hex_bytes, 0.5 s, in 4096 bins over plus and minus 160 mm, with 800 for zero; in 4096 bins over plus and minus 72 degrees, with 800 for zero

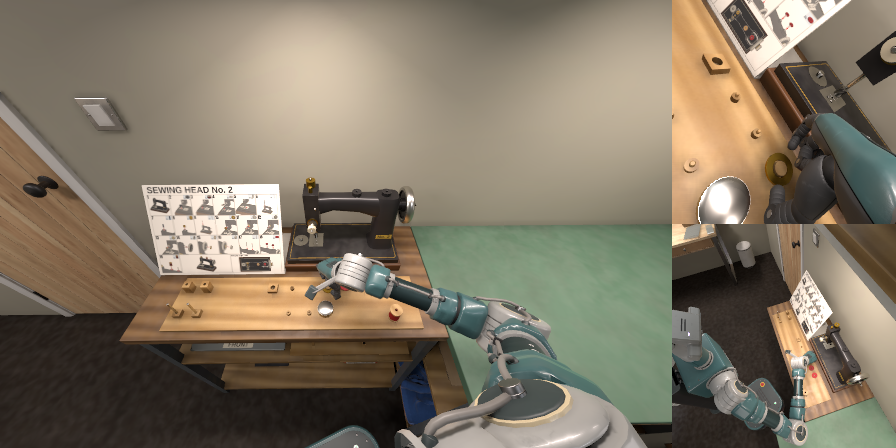R -25 629 373, 0 100 0, -50 1 86, 30, tips 16 16 107, 16 77 107, 6 44 74, -10 40 66, -22 39 59. Base. Head -21 44. Camera 653, 0 69 72, 100 0 0

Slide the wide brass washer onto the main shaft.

7F980387F800800800C8E80182F7ED8007C880A8008028148007FF8178007F380D800800800800800
